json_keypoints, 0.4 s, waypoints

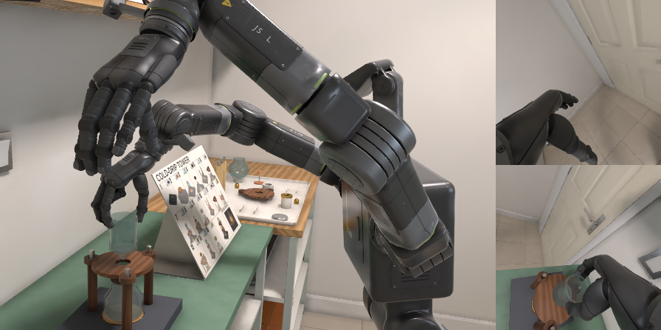R 597 84 240, 2 1 -100, 82 58 2, 49, tips 15 13 124, 24 77 125, 6 77 125, -10 42 56, -22 41 51. L 519 482 467, 0 0 -100, -47 -88 0, 96, tips 15 12 123, 21 -106 124, 4 -106 125, -13 -107 122, -28 -104 102. Base. Camera 400 1067 597, -5 -97 -23, -100 3 6
{"right": {"points": [594.7, 83.0, 360.2, 569.0, 64.0, 239.5, 625.4, 104.0, 241.0], "thumb": [14.9, 12.9, 124.4], "index": [23.5, 77.3, 125.5], "middle": [6.5, 76.9, 125.5], "ring": [-9.9, 42.1, 56.2], "little": [-21.9, 41.4, 51.4]}, "left": {"points": [519.1, 482.0, 586.7, 491.9, 431.0, 466.6, 546.8, 533.2, 466.8], "thumb": [15.1, 12.0, 123.1], "index": [21.1, -105.7, 124.2], "middle": [4.0, -106.2, 125.3], "ring": [-12.5, -106.9, 121.5], "little": [-28.1, -104.4, 102.2]}, "base": [0.0, 0.0, 0.000]}

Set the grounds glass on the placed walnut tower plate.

{"right": {"points": [593.5, 83.1, 353.1, 573.6, 68.4, 232.5, 618.3, 99.9, 233.7], "thumb": [15.9, 31.8, 121.6], "index": [22.5, 68.8, 124.4], "middle": [6.4, 67.2, 122.5], "ring": [-10.0, 42.2, 55.9], "little": [-21.5, 41.4, 51.5]}, "left": {"points": [519.1, 482.0, 586.7, 491.9, 430.9, 466.7, 546.7, 533.1, 466.8]}, "base": [0.0, -0.1, 0.000]}
